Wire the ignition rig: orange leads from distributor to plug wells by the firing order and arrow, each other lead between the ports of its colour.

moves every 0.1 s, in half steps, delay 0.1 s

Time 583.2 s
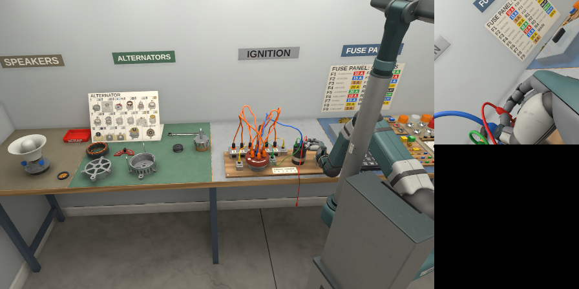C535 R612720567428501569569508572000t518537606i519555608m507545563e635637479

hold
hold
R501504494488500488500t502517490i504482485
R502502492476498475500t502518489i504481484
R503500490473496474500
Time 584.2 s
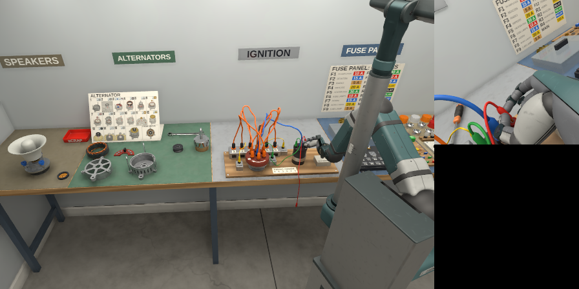C535 R611721566431544558567508574000t518537606i519555608m507545563e636622473

R508506488
R508510488498500499500
R506514487503502504500t502519487i503481485
R506518487
R507520486
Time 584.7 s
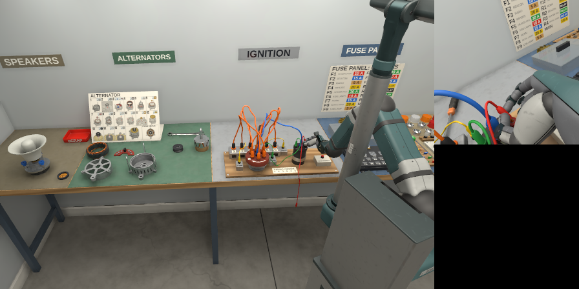C535 R611721566433550554566508575000t519537606i520555609m507545563e636619471

R508520484
R510518485
R511518486496502500500
R512518488
R510518489
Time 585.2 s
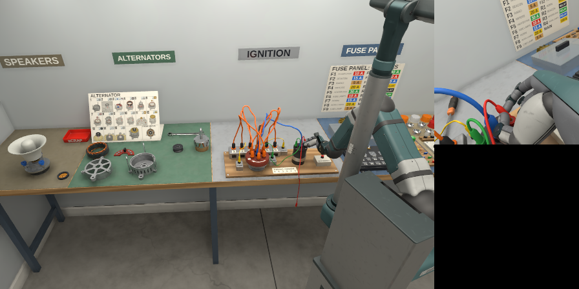C535 R611722566433550554566508575000t519537606i520555609m507545563e636620471

hold
R504518487
hold
hold
R507514481
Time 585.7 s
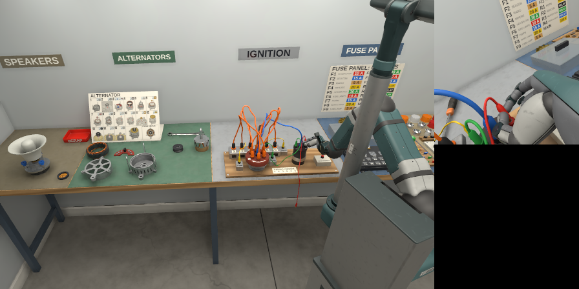C535 R612722566433550554566508575000t520537606i520555608m507545563e636620471

R510512476
R511514477
R510516478
R508518479t501521486i504478483
R505518485
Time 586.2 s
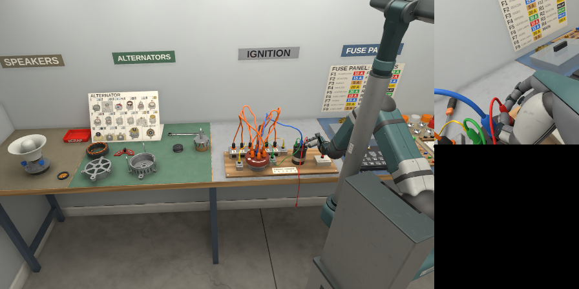C535 R612722565433550555566508575000t519537606i520556610m507545563e637619471

R506518487
hold
hold
R503518484
R504518482
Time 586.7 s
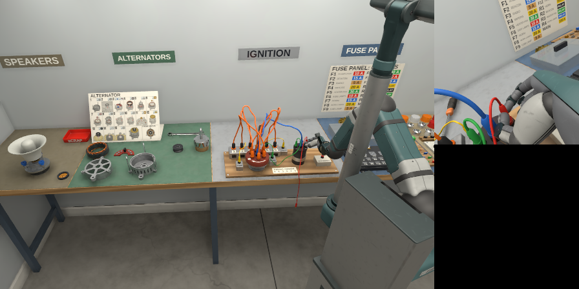C535 R612722565433550555566508575000t519537606i519556610m507545563e636619471

hold
R506518483
hold
hold
R506516483
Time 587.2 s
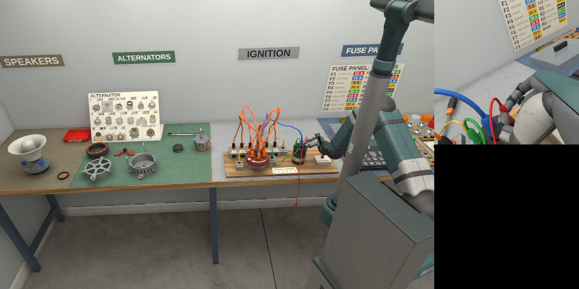C535 R612722565433550555566508575000t519538606i519556610m507545563e636619471

R506514483
hold
hold
R506516483
R506518483
R507518486
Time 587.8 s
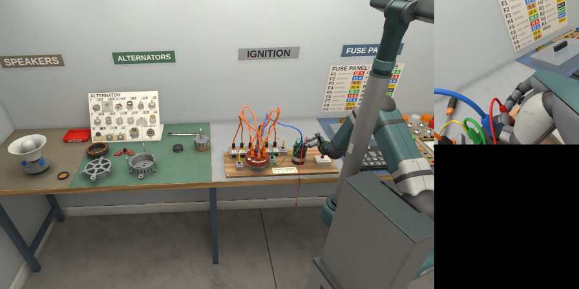C535 R612722565433550555566508575000t519538607i519556610m507545563e636619471

hold
R505518485
R503518484
R504518482
R505518480
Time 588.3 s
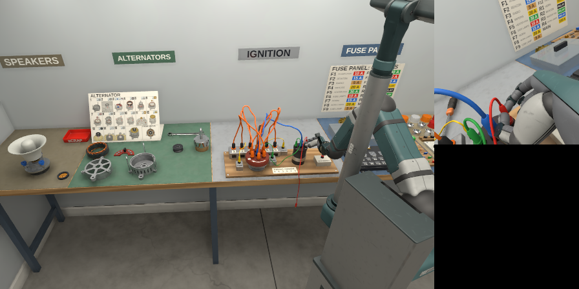C535 R612722565433550555566508575000t519538607i519556610m507545563e636619471

hold
R506518483
hold
hold
R503510493t502519487i504479484m500500501
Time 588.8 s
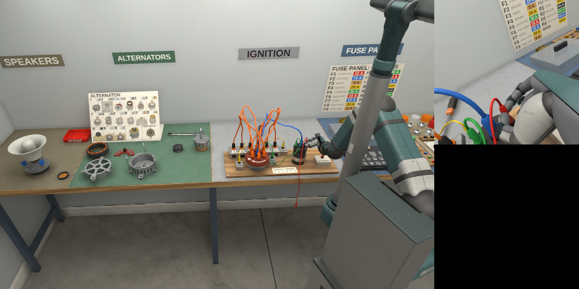C535 R612722565433550555566507575000t519538607i519557610m507545563e636619471

R501502498t500510494i502489491m500499505
R501498498t499499499i500501496m500497508
R501498498499498497500t499494501i499505498m499499507
R502494501498494486500t499494501i497506498m499500506
R501490503496488476500t500494501i498505500m500501505
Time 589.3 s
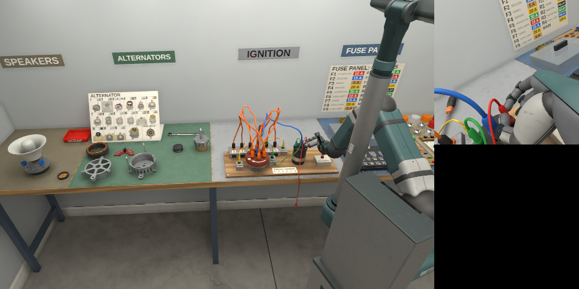C535 R612722565433552553566508575000t518536606i519558607m507543570e636619471

R499488502497484470500t500498499i499502500m500500502
R499490502495482469500t500500499m500500502
R501490503495482469500
R499490502497482470500
R499490502496482471500i500499500
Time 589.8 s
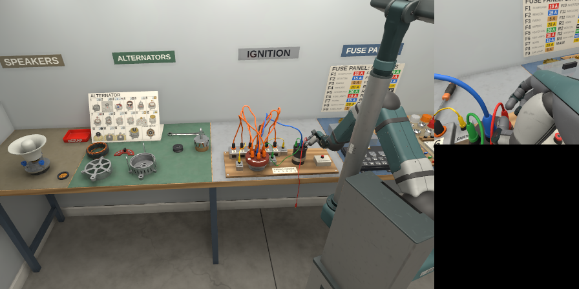C535 R613720565443570542554495584006t518532606i518562608m506544574e637614468

R499492502495482473500
R500496500497488483500
hold
hold
R497500501t500505500i501495500
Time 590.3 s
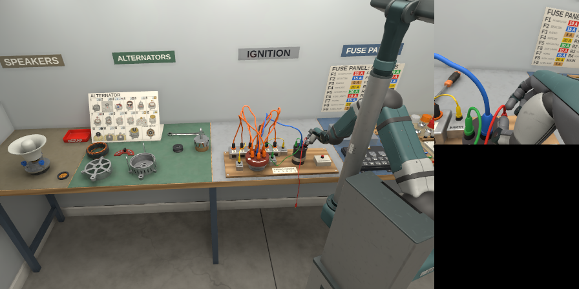C535 R613719565452581533542488590006t518532606i518562608m506544574e637612467

hold
R498500499
Rt500497500i500495500
Ri500495500
Rt500501498i500497498
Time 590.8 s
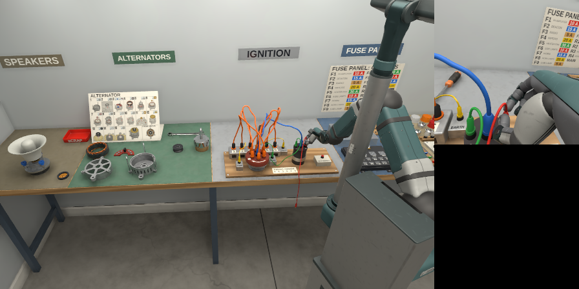C535 R612719565452581533542488590000t518535606i519557608m506544574e637612467

Rt501512494i502491493m500500497
Rt502520490i503485489
R501504498t503520488i504483487m500500497
R503510499t502521488i504481487m500500497
R500516500t502521487m500500497
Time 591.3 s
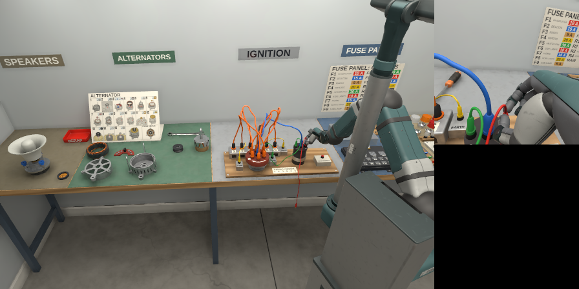C535 R612719565452581534542488590000t518535606i519555608m506544572e637612467

R500522500m500500497
R501526498m500500497
R502530496
R499530493t501521487m500500497
R497530492
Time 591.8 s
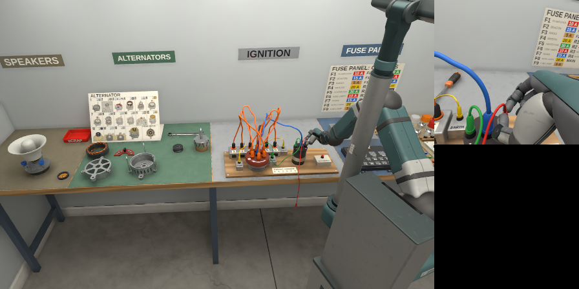C535 R613719565452581535542487590000t520535606i519555607m506544567e637613467

R495524497m500500497
hold
R496516498
R498516499m500501499
hold
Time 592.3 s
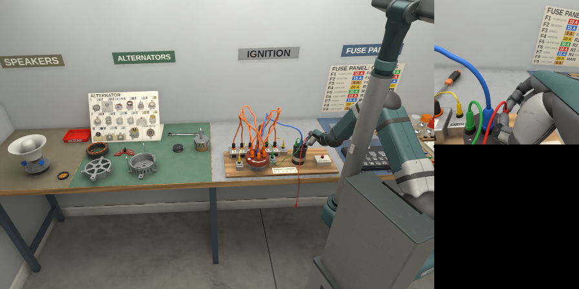C535 R613721565452581534542487590000t520536606i519556608m506544564e637614468

hold
R498508499t500511495i502489494
R500500500t500499500i500499500m500499500
Rt500498500i499502500
R499498502t500495501i497505500
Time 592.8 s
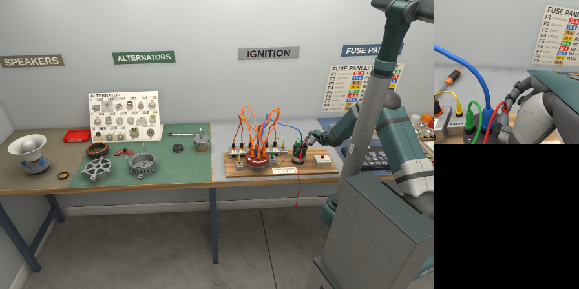C535 R613721565452581533542488590000t520536606i521556608m506545563e637614467

R499494502
R501488503t500498500
R501488503t499500500i500502500m500500505
Rt498501500m500500506
Ri499501500m500500506
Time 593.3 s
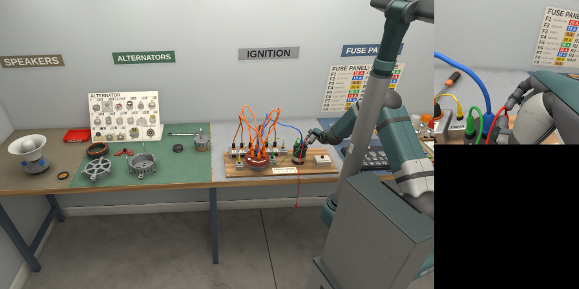C535 R613719565452581533542488590005t520532606i518561608m506544564e637613467

Rm500500506
Rt499505500i500495500m500500506
R502502496
Rt500501500i501494500
R501502498t500498500i501494500
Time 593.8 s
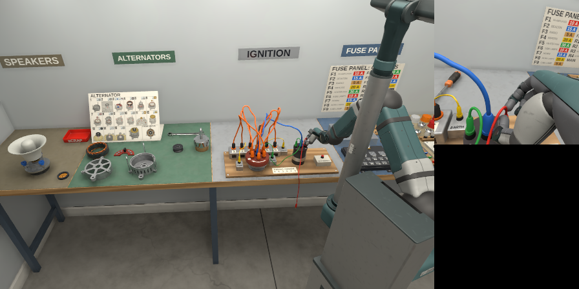C535 R613719565452581533542488590001t518535607i518558608m506543574e637613467

Ri501494499
Rt500502498i500497497
Rt501511494i502491493m500500497
Rt502518489i503485488
Rt502520488i504482486m500500497
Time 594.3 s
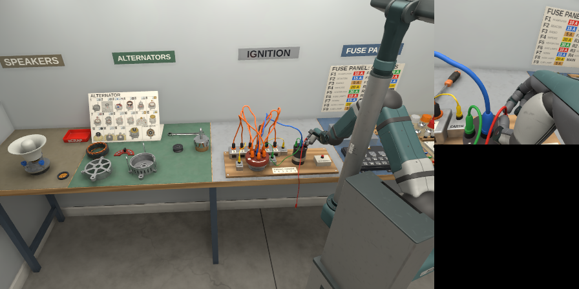C535 R613719565452581533542488590000t518534606i519555608m506544574e637613467

R502504501t502521488i503480486m500500497
R503510499m500500497
R501516498498500499500i504480485m500500497
R498524499t503521487m500500497
R499528497
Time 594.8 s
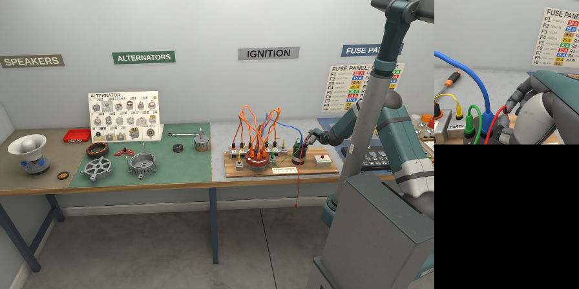C535 R613719565452581534542487590000t518535607i519555608m506544569e637613467

R501530494i504480486m500500497
R500532491
R497530492m500500497
hold
R494522495
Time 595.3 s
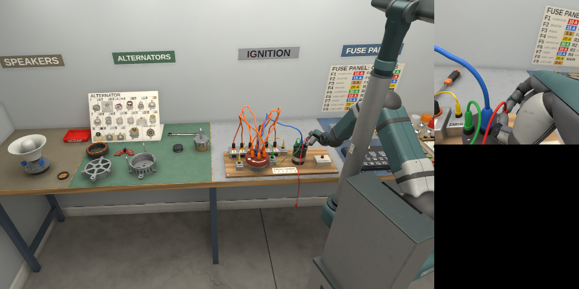C535 R613721565452581534542487590000t521536606i519556608m506544565e637614468

R495522496m500501499
R497522496
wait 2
R501512498t500511495i502489494
R503504499t500499500i500499500
R503502499t500498500i500502500
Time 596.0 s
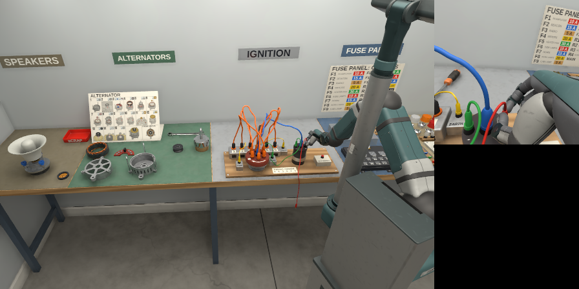C535 R613721565452581533542488590000t521535606i519555608m506545563e637614468

R500500500t500495500i499504500
R499496502t500495501i499505500
R498490504t500498500
R499490502t499501500i500503500m500499504
Rt498502500i500502500m500499507
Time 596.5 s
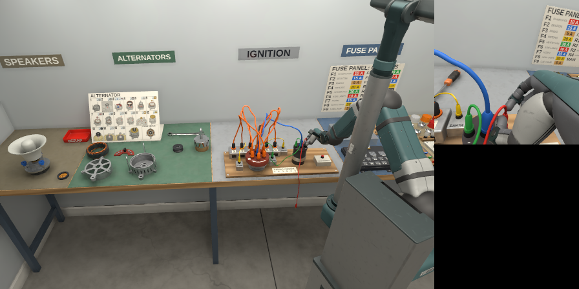C535 R613719565452582533542488590007t521531606i518560608m506545563e637613467

Rm500498508
Rt498500500m500500506
Rt498505500i500495500m500500505
R501498498
R499498497502500501500t499499500i500495500
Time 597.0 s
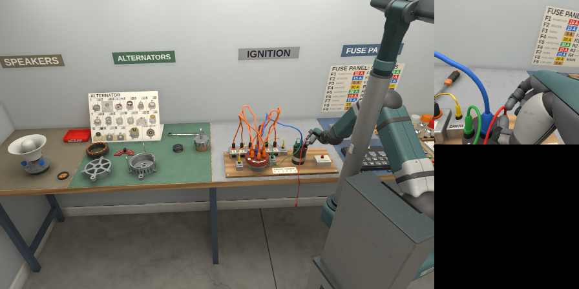C535 R613719565452582533542488590003t518534606i518560608m506543573e637613467

Rt500498500i501494500
Ri501494500
hold
Rt501505498i501496497m500500499
Rt501512494i502490492m500500497
Rt502519489i503484487
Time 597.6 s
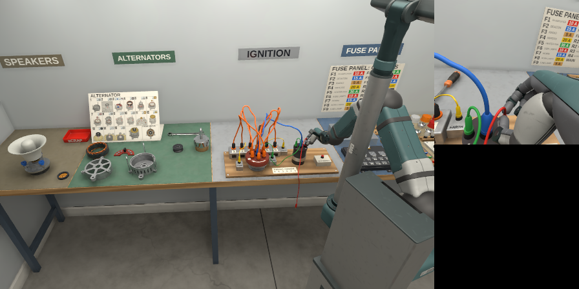C535 R613719565452581534542488590000t518533607i519554609m506543574e637612467

R500504500t502520488i504482485m500500497
R500510500t502522487i504480485m500500497
R500514500m500500497
R499520497m500500497
R498524499m500500497
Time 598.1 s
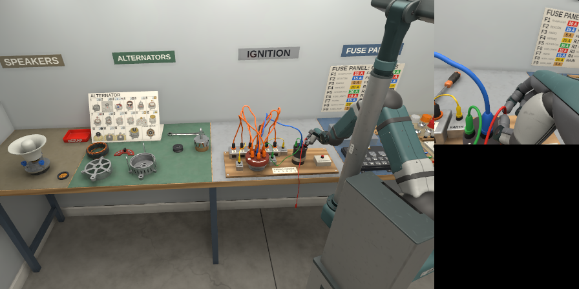C535 R613719565452581534542487590000t518535606i519555609m507543569e637613467

R498530499
R499534497m500500497
R500538496
R499538493
R497538492m500501498
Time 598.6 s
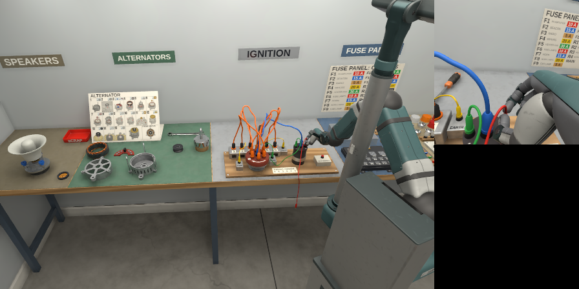C535 R613719565452580535542486590000t518535606i519555608m507543565e637613467

R495538491
R495536493
R496536494
R498536495
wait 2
R501518498t501511495i502488494
R502504501t499500500i500499500
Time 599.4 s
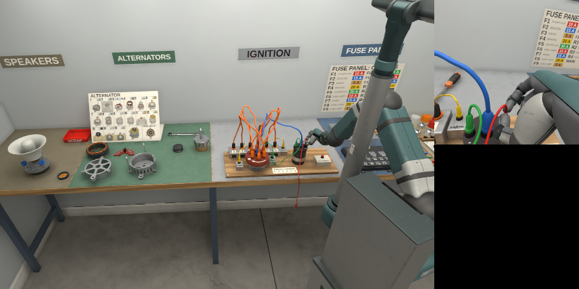C535 R613719565452580535542486590000t518536605i519556608m507544563e637613467

R500502500t500498500i500502500
R500502500t500495501i500505500
Rt500495500i500505500
Rt500498500i499506500m500499503
Rt500499500m500500506
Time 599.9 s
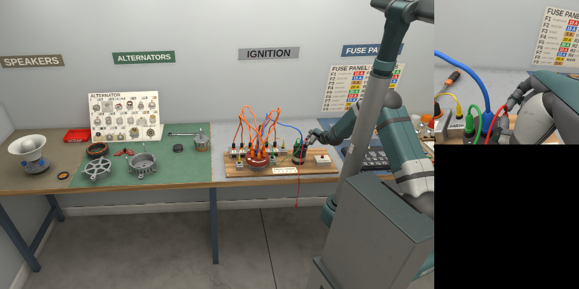C535 R613719565452581534542488590005t518532606i519560608m507544563e637613467

Rm500500506
R503498499m500500506
R510486494m500500505
R518474486500502500500m500500504
R522466482500504500500m500500503
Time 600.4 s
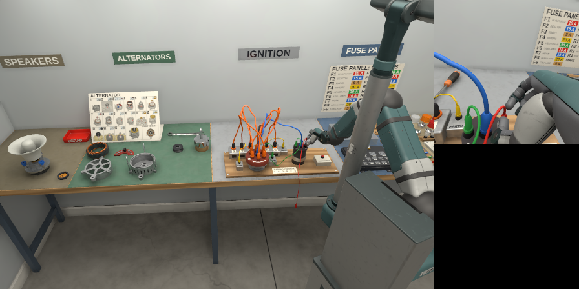C535 R614718565452581534543487590008t518531606i518563608m507544571e638612466

R525464476500504500500
R526472459500504500500
R529482441
R529488430497502496500
R527494426496500494500
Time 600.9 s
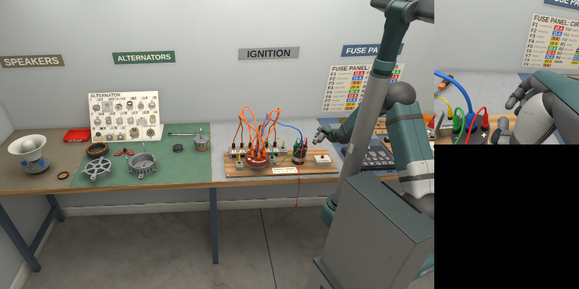C535 R621710555454581536546487588008t518531606i518564608m507543574e641602458

R521504424494494486500
R516514421490486480500
R513520418487482476500
R513522418488480474500
R511522417488478474500
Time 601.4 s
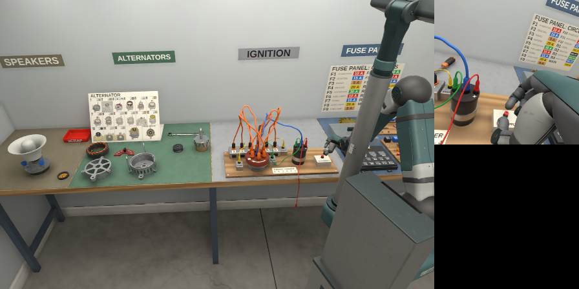C535 R627712533464589527536487592008t518531606i518564608m507543574e643594448

R511522423487480476500
R506514452491488487500
R502504483495496496500
hold
R499500502
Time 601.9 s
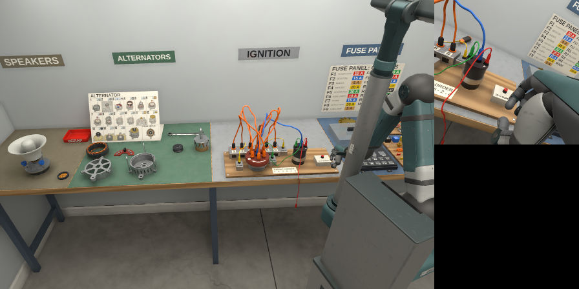C535 R630717517476596515521490597008t518531606i518564608m507543574e644590443

hold
hold
R494550495500504504500
R490598489499508511500
R487618489498510513500
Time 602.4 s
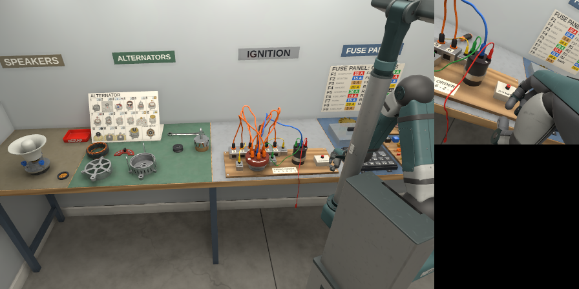C535 R629724516474595515523491597008t518531606i518564608m507543574e643593447

R486616489498510513500
R486614487500510513500
R486612491500510513500
R487612498502510514500
R489612504502512514500
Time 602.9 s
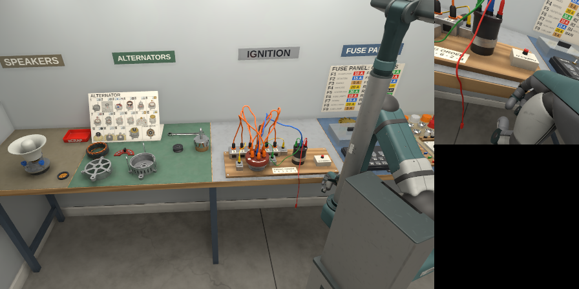C535 R625756514463591517533496594008t518531606i518564608m507543574e639619471

R490610506502512514500
R489606510504512515500
R487602514505510513500
R487598518503508512500
R485586526502506510500
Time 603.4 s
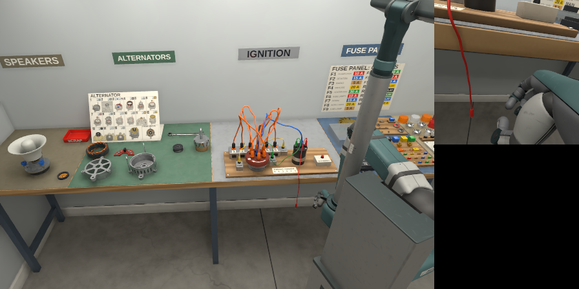C535 R621785517453585524543499590008t518531606i518564608m507543574e635652482

R483570534502502505500
R483556536501500503500
R482546538500498500500
R483538536500498500500
R483536534500498500500
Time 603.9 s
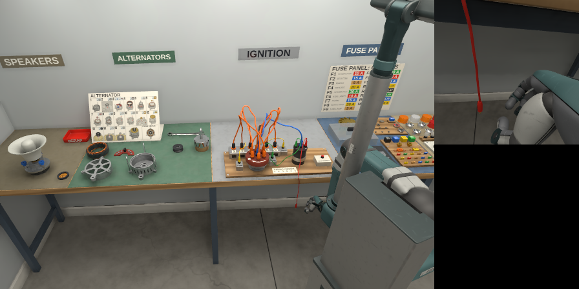C535 R615803527450583524544500590008t518531606i518564608m507543574e633672482

R483534534500498500500
R484532532500498500500
R492518521
R499504506
hold
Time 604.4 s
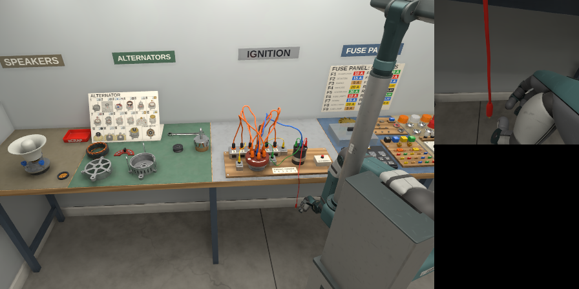C535 R611810534449583523542500591008t518531606i518564608m507543574e631681480

hold
R488502506500498500500
R477504511500496500500
R472506511500494500500
R475504510
R484502506502498501500
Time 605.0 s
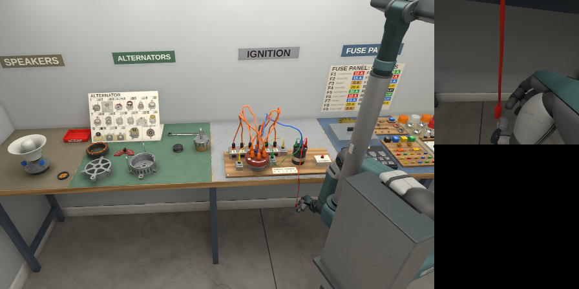C535 R607811536449583522540500592008t518531606i518564608m507543574e629683480

hold
hold
hold
Rt500505501i501495500
hold
Rt500504500i501495500
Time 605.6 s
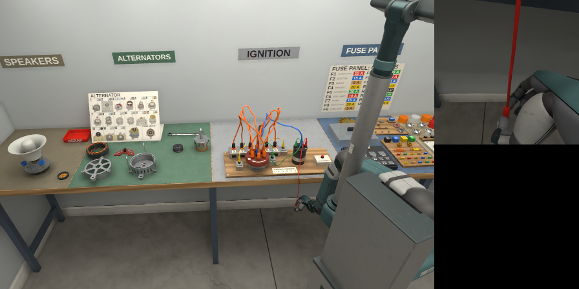C535 R605811537448583522539500592005t518533607i518562608m507543574e628684479

Ri500495500
Rt500501500i500495500
Rt500499499i500497498
Rt501507495i502492494m500500498
Rt502514491i503487490m500500497
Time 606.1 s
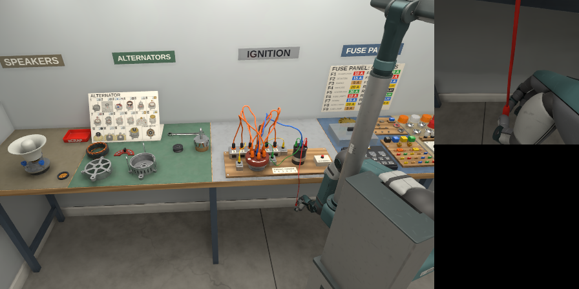C535 R605811537448583522539500592001t518534607i519556608m507544574e628684479

Rt502516490i503486490m500500497
Rt502517490i503484490m500500497
Rm500500497
Rt502517490m500500497
Rm500500497
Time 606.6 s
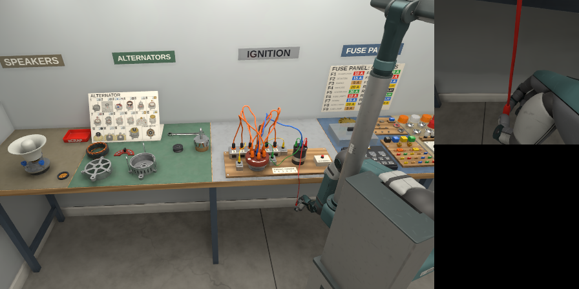C535 R605811537448583522539500592000t518535606i519556608m507544569e628684479

hold
Rt502518489m500500497
R502490487
R506472465500498500500m500500497
R506460452
R506458447500498500500
